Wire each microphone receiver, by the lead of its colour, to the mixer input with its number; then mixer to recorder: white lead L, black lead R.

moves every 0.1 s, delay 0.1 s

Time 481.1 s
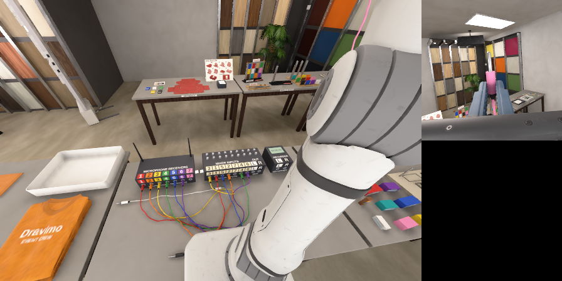C543 R605438389549477584586500450013e543516283

B497500500
R500500500 B489500500
B480500500
B471500500
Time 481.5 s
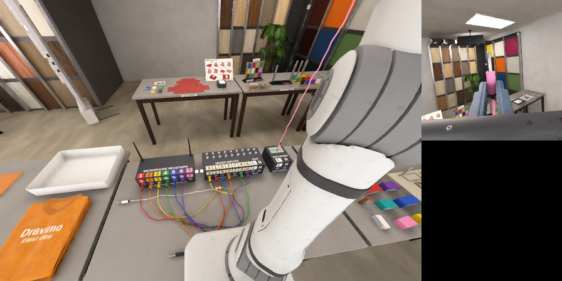C543 R605438389549477584586500450013e543516282

B462500500
B456500500
B452500500
B450500500
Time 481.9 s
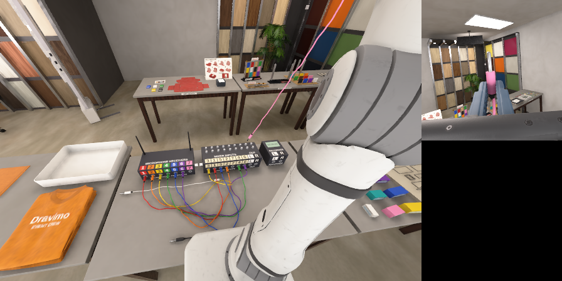C543 R605438389549477584586500450013e543516282

B449500500
B451500500
B455500500
B462500500
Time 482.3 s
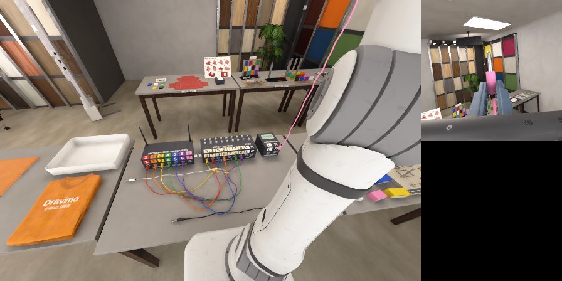C543 R605438389549477584586500450013e543516283

B469500500
B478500500
B488500500
hold
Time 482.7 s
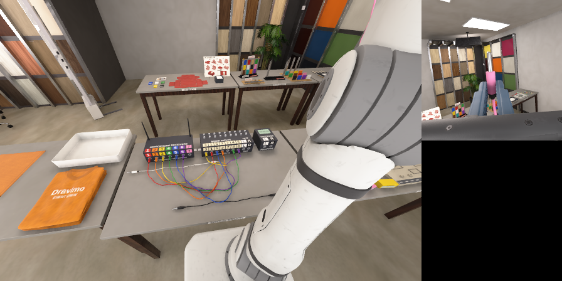C543 R605438389549477584586500450013e543516283

hold
hold
hold
hold
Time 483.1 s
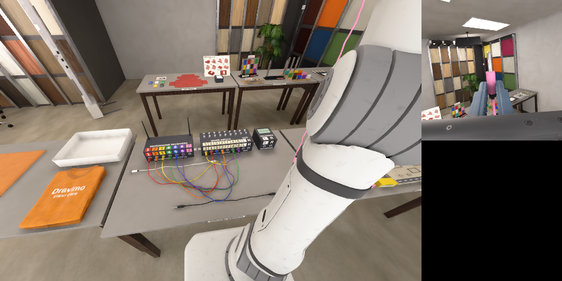C543 R605438389549477584586500450013e543516282

hold
hold
hold
hold
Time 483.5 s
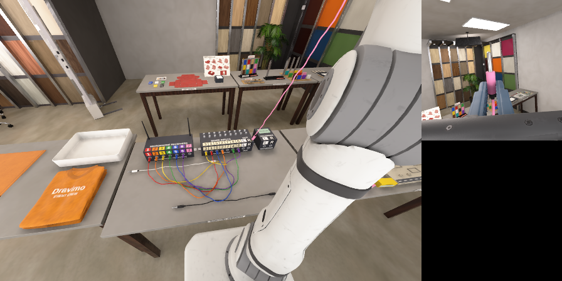C543 R605438389549477584586500450013e543516282

hold
R500501500
R500505500e500505500
R500511500e500513501
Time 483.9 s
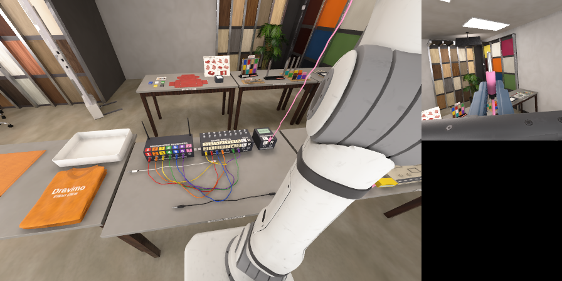C543 R605438389549477584586500450013e543516282

R500518500e500519501
R500524500e499521498
R500528499e497521494
R500525499e498521496
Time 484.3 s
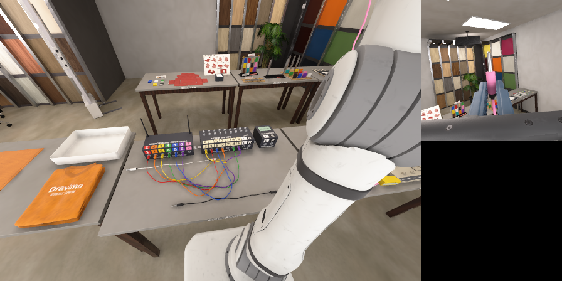C543 R605439389549477584586500450013e542516282

R500521500e500521500
R500520501e501521501
R500521501e500521500
R500520500e501521501
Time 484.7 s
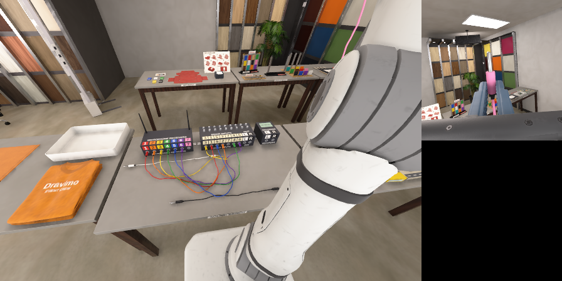C543 R605440389549477584586500450013e542516281

R500519499e501521501
R500521500e500521500
R500522500e500521499
R500521500e500521501
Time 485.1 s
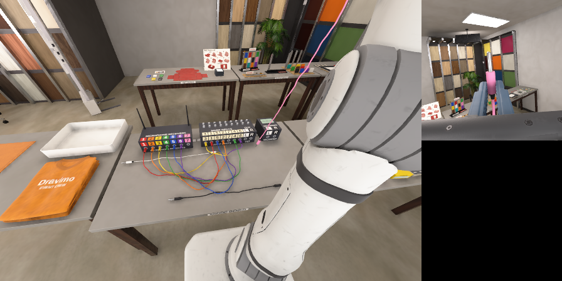C543 R605440389549477584586500450013e542516281

R500519500e501521502
R500519500e501521502
R500516500e502522504
R500511500e503518506
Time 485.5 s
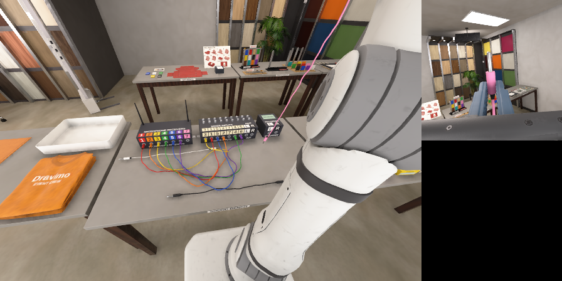C543 R605440389549477584586500450013e542516281

hold
hold
hold
hold
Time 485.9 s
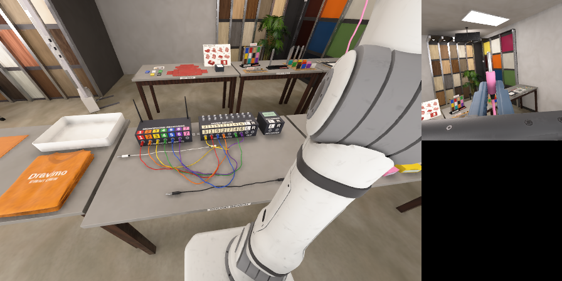C543 R605438389549477584586500450013e543516283

hold
hold
R482515501497498502500
R464530503493497504500
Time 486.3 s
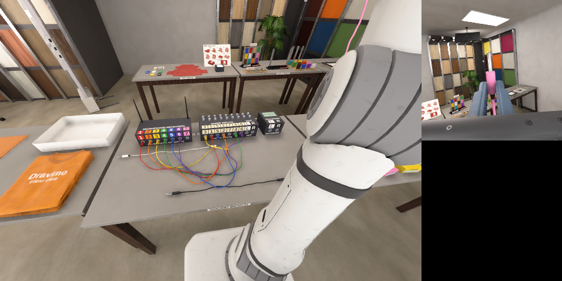C543 R605438389549477584586500450013e543516283

R453536502491496504500
R454537503491495505500
R457539505491495505500
R456537504491495504500
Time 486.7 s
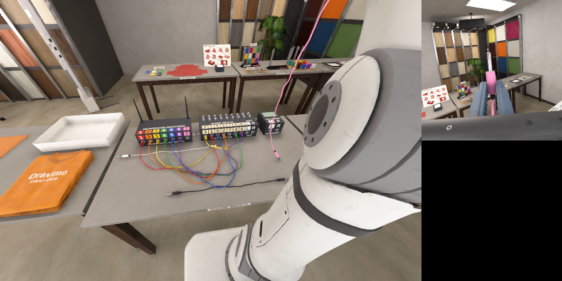C543 R588452390545489588589500454013e535515270

R455537503490496504500
R457538503490496504500
R457540504490495504500
R458540503491495504500
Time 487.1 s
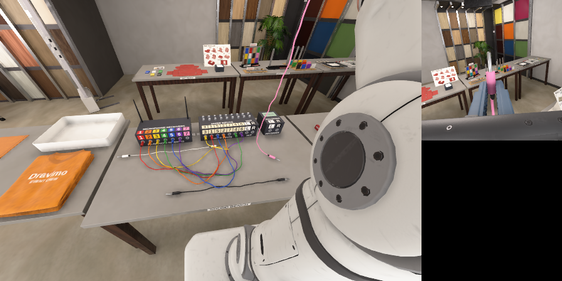C543 R570468392540503591592500460013e533515261

R459541503490495504500
R460542503490495504500
R461543503490495504500
R462544502490495503500
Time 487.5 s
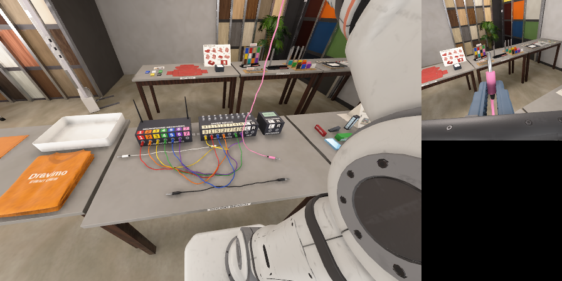C543 R553485393533518593594500466013e535516256

R464545502490495503500
R465546502490496503500
R466547502490496503500
R467548502490495503500
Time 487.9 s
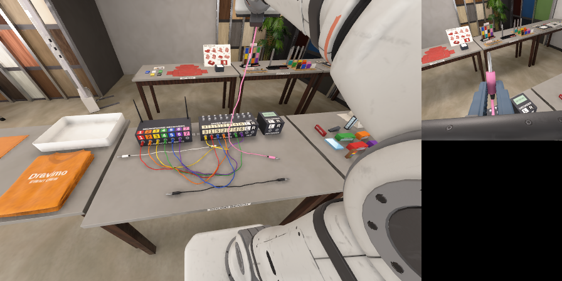C543 R537505394526532591596500472013e537516255

R468548501490495503500
R469549501490495503500
R471550501490495502500
R473550500490495502500
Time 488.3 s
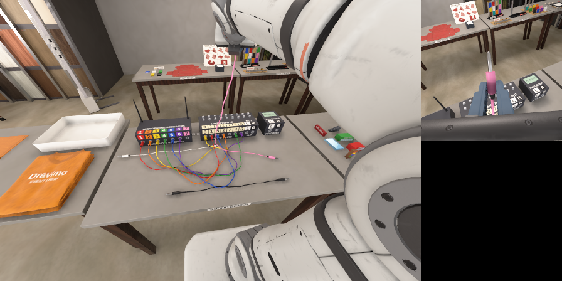C543 R523525395519546587598500479013e538516257

R474551500489496502500
R474551500489496502500
R474551500490495501500
R475552500490495501500
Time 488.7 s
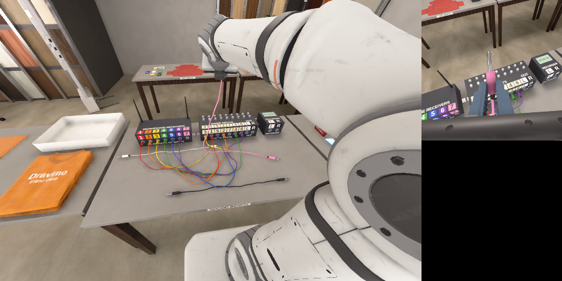C543 R512547395512559580599500485013e537515262

R475552500490495501500
R475552500490496502500
R475551499490496501500
R475551499489495501500
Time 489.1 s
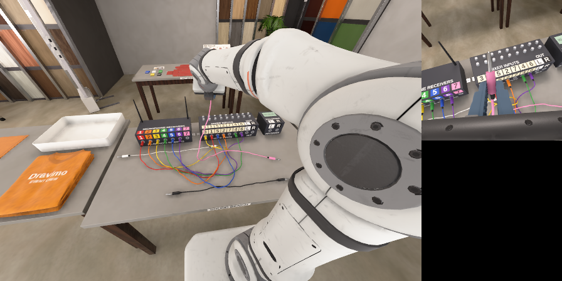C543 R501569395506570571600500491013e534515270

R475551500490495501500
R476551500490496501500
R476551498490495500500
R476550499490495500500
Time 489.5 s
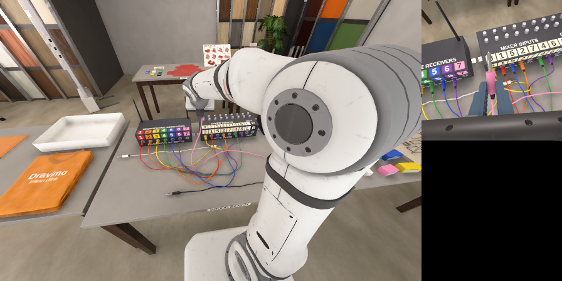C543 R491591395501580560600500498013e528516281

R476551499490496500500
R475551499490496500500
R475550499490495500500
R476550499490495500500
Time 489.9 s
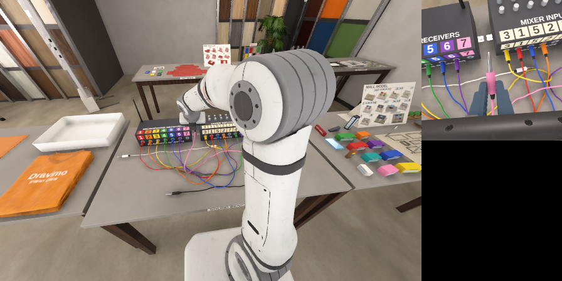C543 R481613395498588547600500504013e520519294

R477550500490496499500
R478549501491496499500
R483542506493497500500
R489535510496498500500
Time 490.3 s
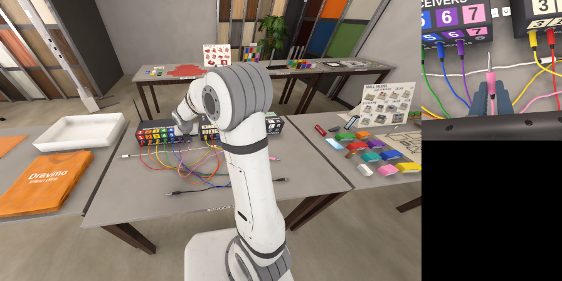C543 R471634395497594534599499511013e511527309

R495528514
R497523515
R499513510
hold
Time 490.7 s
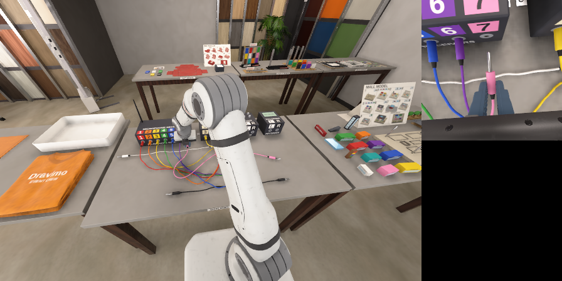C543 R467647400497595530599500512013e505534319

hold
hold
hold
hold
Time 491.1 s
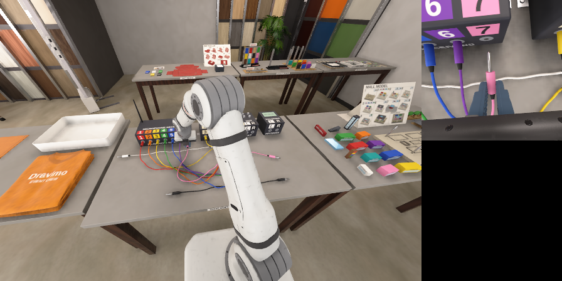C543 R467648401496595531599500512013e505535320

hold
hold
hold
hold
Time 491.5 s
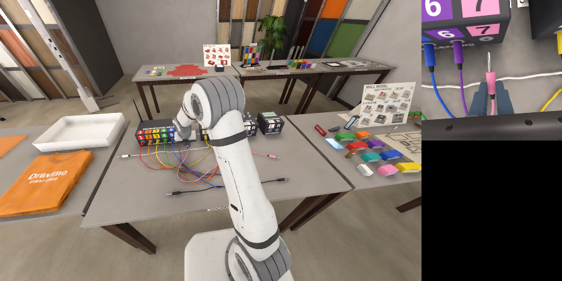C543 R467648401496595531599500512013e505535320

hold
hold
R500500502496500500500
R499500504493500499500
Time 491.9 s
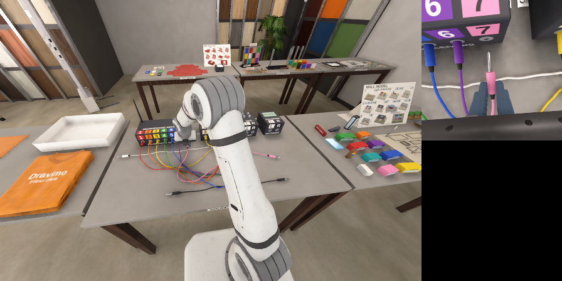C543 R467648401496595531599500512013e505535320

R498501506491499499500
R498501505492499499500
R499500505492500499500
R499500505492500499500
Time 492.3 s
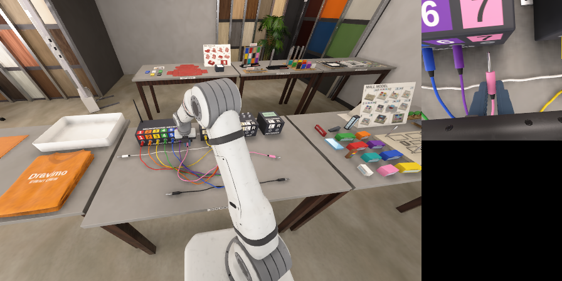C543 R467648403498598520599500513013e504538325

R498500507
R499500509
R499500511
R498500513
